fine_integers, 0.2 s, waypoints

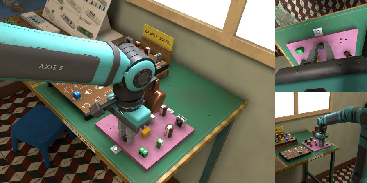R 548 -70 15, 0 0 -100, -3 100 0, 21. Camera 219 -410 561, 56 53 -63, 73 -68 7
54809,-7014,1468,459,-31397,-30,2090

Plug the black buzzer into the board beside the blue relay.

54812,-7018,1476,463,-31418,-30,0
